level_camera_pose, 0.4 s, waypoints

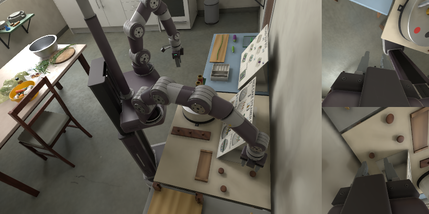R 224 958 406, -2 100 1, -85 -2 52, 48. L -57 888 1165, 0 100 0, -18 0 -98, 36. Base. Camera 1116, -16 74 65, 98 21 0
R556739352498600501415498552048 L486722541500600500482500402036 B500500500

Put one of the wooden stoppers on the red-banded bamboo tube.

R564765355499600500411500546048 L486722541500600499482499402036
